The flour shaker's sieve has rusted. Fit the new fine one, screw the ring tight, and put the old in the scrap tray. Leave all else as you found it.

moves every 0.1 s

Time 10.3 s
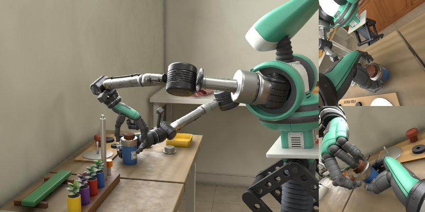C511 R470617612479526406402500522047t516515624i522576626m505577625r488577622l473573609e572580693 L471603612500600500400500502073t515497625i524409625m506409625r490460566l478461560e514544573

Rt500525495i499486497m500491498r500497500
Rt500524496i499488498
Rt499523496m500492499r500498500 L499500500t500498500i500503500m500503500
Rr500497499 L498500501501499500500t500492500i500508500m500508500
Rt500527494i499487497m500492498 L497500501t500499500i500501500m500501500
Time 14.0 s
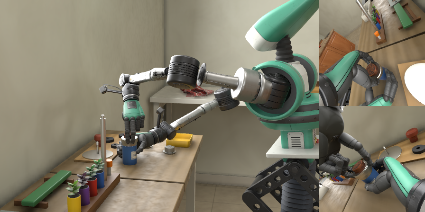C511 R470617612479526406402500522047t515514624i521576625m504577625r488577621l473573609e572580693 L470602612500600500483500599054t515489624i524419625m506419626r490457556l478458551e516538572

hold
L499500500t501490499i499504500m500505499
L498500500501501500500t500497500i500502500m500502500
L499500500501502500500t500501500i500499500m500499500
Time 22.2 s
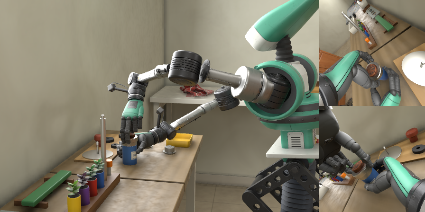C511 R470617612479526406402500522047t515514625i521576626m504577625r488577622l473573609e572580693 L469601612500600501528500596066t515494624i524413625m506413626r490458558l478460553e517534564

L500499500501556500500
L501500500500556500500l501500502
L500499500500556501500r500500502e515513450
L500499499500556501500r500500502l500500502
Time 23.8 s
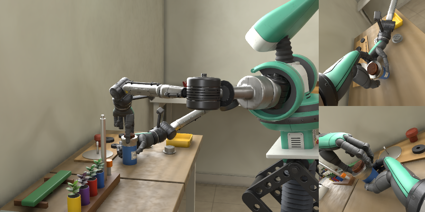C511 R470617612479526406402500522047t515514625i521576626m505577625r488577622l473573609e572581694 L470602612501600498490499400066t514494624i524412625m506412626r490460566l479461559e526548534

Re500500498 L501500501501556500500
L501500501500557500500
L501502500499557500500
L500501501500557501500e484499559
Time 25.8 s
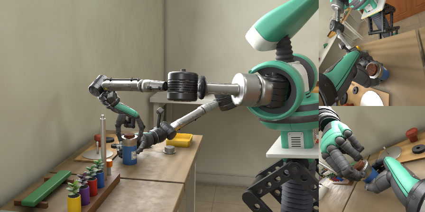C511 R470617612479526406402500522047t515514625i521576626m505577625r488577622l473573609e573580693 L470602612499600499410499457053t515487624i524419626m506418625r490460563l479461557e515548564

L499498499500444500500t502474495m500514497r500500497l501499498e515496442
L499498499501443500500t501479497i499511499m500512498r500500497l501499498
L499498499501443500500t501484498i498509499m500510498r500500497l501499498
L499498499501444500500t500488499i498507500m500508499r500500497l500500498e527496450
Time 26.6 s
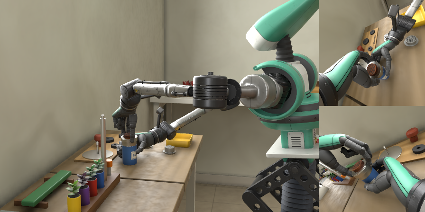C511 R470617612479526406402500522047t516515625i521577626m504577625r488577622l473573609e572580693 L470602612501600499541499409055t516488624i524418625m506418625r490459558l479459552e531546527

L499498500501454501500t499485498i499508499m500509498r499499499
L499499500500455500500t499484498i499509499m500509498l500499499
L500499500500454500500i499508499r500499499
Re499501501 L499499500499450500500t500485499i499507500r500499499e490499512
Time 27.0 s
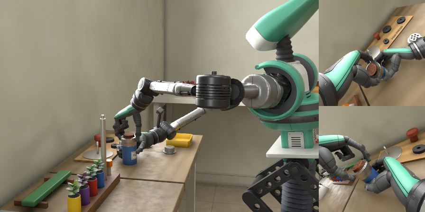C511 R470617612479526406402500522047t515515625i521577626m504577625r487577621l473573609e572580693 L470602612501600500588499452054t515488624i524419625m506419625r490458557l478458551e533546525

L499499500499446500500
L499499500500444500500t500486499m500508499r500499499
L499499500500443500500
L499499500500443500500e475487546
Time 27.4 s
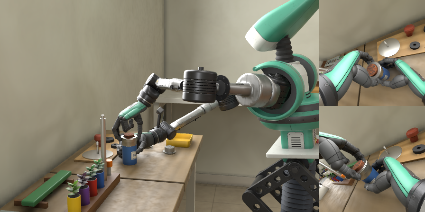C511 R470617612479526406402500522047t515515625i521577626m504577625r487577621l473573609e572580693 L470601612500600501596499529054t515489625i524419626m506419626r490457556l478458551e525544536

Rt498528493r501497500 L500500500499443499500i499505499m500507498e478485549
L500500500499443499500
L500500500499443499500t500486499m500506499e485497547
L500500500499444499500t500486498i499505500e489494547
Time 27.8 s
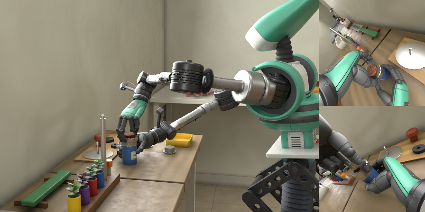C511 R470617612479526406402500522047t515515624i521576626m504577625r488577622l473573609e572580693 L470601612500600501546499589054t515489625i524420625m506419625r490457556l478458551e517541555

L500500500499445499500e494488545
L500500500499451499500t501485498m500507499e498491536
L500500500500461499500e499494528
L500500500500477499500
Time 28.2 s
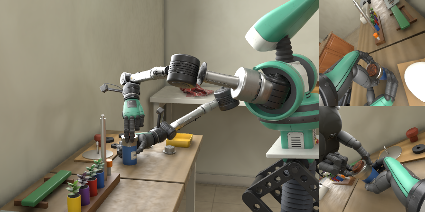C511 R470617612479526406402500522047t515515624i521576626m504577625r488577622l473573609e572580693 L470601612500600500485500599054t514488624i524419626m506419626r490457556l478458551e516537571

L500499500500491500500
Lt501487499m500507499
hold
L500500500t501490499i499504499m500505499
L500500500501501500500t500496500i500502500m500502500
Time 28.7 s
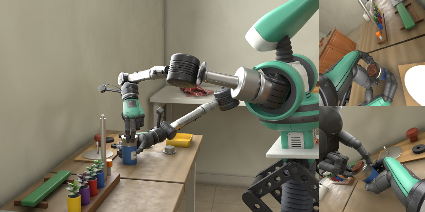C511 R470617612479526406402500522047t515515624i521576626m504577625r488577622l473573609e572580693 L470601612500600500481500598055t514489624i524419625m506418626r490457556l478458551e516537573

Lt500501500i500499500m500499500
L500500500500502500500t500501500i500499500m500499500
L500500500500503500500t500501500i500498500m500498500
L500500500500513500500t500502500i500497500m500498500
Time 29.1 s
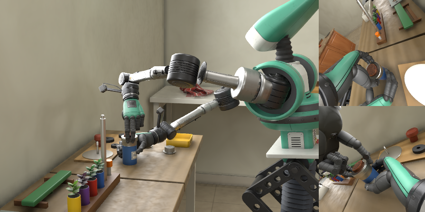C511 R470617612479526406402500522047t515515624i521576626m504577625r488577622l473573609e572580693 L470601612500600500485500599058t515491624i524417625m506416626r490457556l478458551e516537572

L500499500500526500500t500505500i500495500m500495500r500500501l500500501e504490487
L500499500500541500500t500504500r500500503l500502504
L500499500501550501500r500501503l500501503
L500500499501555501500r500502507l500501504e510491460
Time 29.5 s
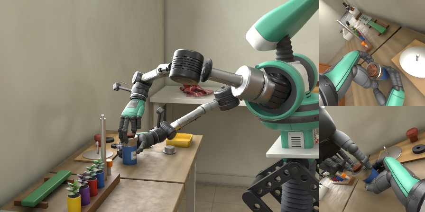C511 R470617612479526406402500522047t515515624i521576626m504577625r488577622l473573609e572580693 L470601612500600501544499590067t514495624i524413625m506412626r490458559l478459554e518533563

Rt500528494 L500499500500556501500r500501504
L500499500500556500500r500500504l501502504e514507451
L500499500500556500500r500500502
L500500499501556500500l501501503
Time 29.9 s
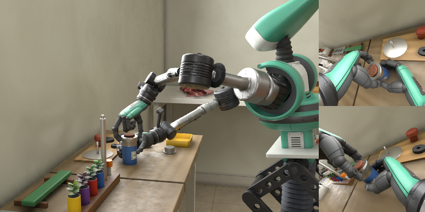C511 R470617612479526406402500522047t515515624i521576626m504577625r488577622l473573609e572580693 L470601612501600499595499530067t514495624i524413625m506412626r490459564l479461558e523534544

L500500499501556501500r500500502
L499499499501555501500r500500502
L499499499501554501500t501499500e520515471
L499500499501550500500
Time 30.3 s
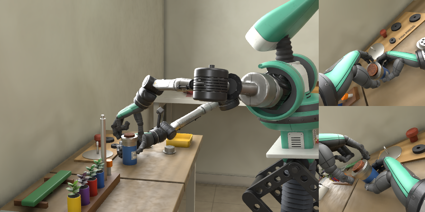C511 R470617612479526406402500522047t515515624i521576626m504577625r488577622l473573609e572580693 L470601612500600499589500454067t515494624i524413625m506412626r490459566l479461559e532542527

L498500499501546500500
L498500499501545500500
L498500499501545500500
Re500499500 L499500499501545500500e491510509
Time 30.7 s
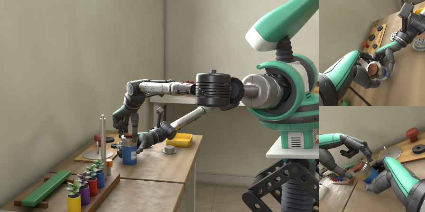C511 R470617612479526406402500522047t515515624i521576626m504577625r488577622l473573609e572580693 L470601612500600499544499410066t515494624i524413625m506412626r490459566l479461559e533545525

L499500500500547500500
L500501500500551500500
L500500501500554500500
L500500501501556500500
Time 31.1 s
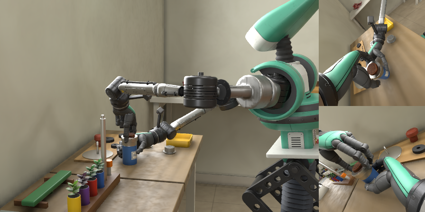C511 R470617612479526406402500522047t515515624i521576626m504577625r488577622l473573609e572580693 L470601612500600499473499404066t515494624i524412625m506412626r490459566l479461559e525548535

L500500501500557500500
L501501501500557500500e476500557
Re501502500 L501501501499556500500
L501501500499556500500
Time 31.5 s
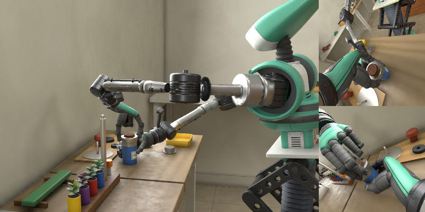C511 R470617612479526406402500522047t515515624i521576626m504577625r488577622l473573609e572580693 L470601612500600501412500452066t515494624i524412625m506412626r490459566l479461559e516548556

L501502499499550500500e492499550
L500500500499542500500
L499499499499527501500
hold
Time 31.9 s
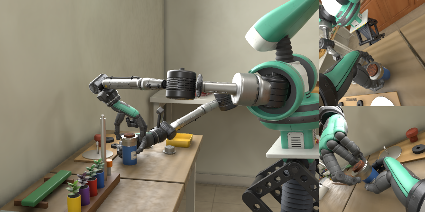C511 R470617612479526406402500522047t515515624i521576626m504577625r488577622l473573609e572581693 L470601612500600501400500501066t515494624i524412625m506412626r490459566l479461559e514548572

hold
hold
L500499499499499500500t500499500i500501500m500501500
L499499499498499500500t500495500i500505500m500505500
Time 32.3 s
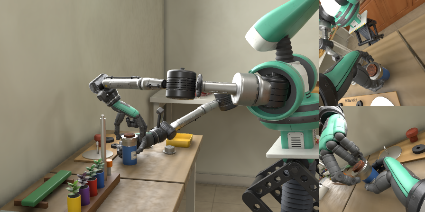C511 R470617612479526406402500522047t515515624i521576626m504577625r488577622l473573609e573581693 L470601612500600500400500501066t515494624i524413625m506412626r490459566l479461559e514548573

L499500499499499500500
L500500500500496500500t500495500i500505500m500505500
L500500500500484500500t499500500i499500500m500501500
L499499500499470500500t500486499i499507500m500507499r500500499l500500499
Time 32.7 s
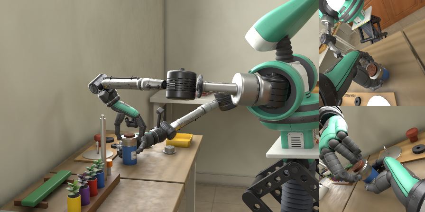C511 R470617612479526406402500522047t515515624i521576626m504577625r488577622l473573609e572581693 L470601612500600499401500486058t515490624i524417625m506417626r490459566l479461559e514549571

L499499499500455500500t502472496i499513499m500513497r500500497l500500498e505496459
L499499499500445500500t503464492i499518498m499519495l501500497
L499499499500439500500t502470494i498516498m499517496r500500497
L499498499500438500500t502474495i498515498m500516497r500500497l501499497e523497437
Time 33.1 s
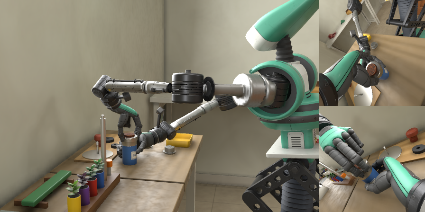C511 R470617612479526406402500522047t515515624i521577626m504578625r488577622l473573609e572580693 L470601612501600498439499421053t515486625i524418626m506417625r491459562l479461556e518548551

L498498499501438500500t502479496i498513498m500513497
L498499499501439501500t501484498i499510499m500511498r499500497l500500498
L499498499501443501500t500488498i499508499m500509498r499500497l500500498
L499498499501449501500t499491499i499507500m500507499l500500498e523497469
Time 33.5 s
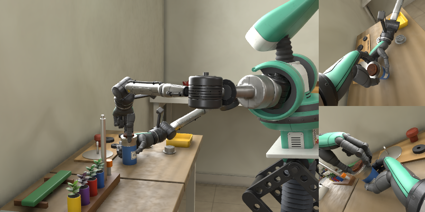C511 R470617612479526406402500522047t516515624i521577626m504578625r488577622l473573609e572580693 L470601612501600499517499401054t516487625i524418625m506417625r490460559l479460553e529547530

L499499499500452500500t498493499i499506500m500506499r500499497l500499498
L499499500500454500500t498491499i499507500m500507499
L499499500500454501500t499488499m500508499l500499499
L499499499500453500500t499486498i499509499m500509498r500499499l500499499
